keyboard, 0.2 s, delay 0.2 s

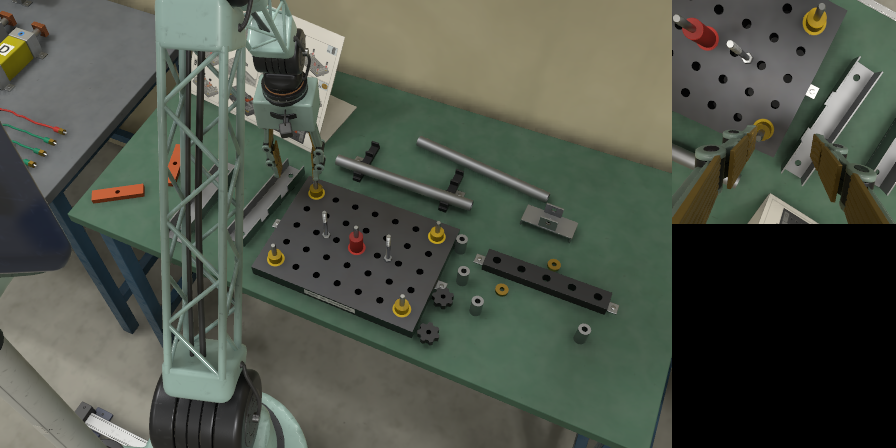R -138 1238 1028, 1 100 0, -99 1 14, 74. Base. Camera 1368, -3 82 57, 100 4 0

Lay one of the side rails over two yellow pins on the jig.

> a26 f5 s1 e8
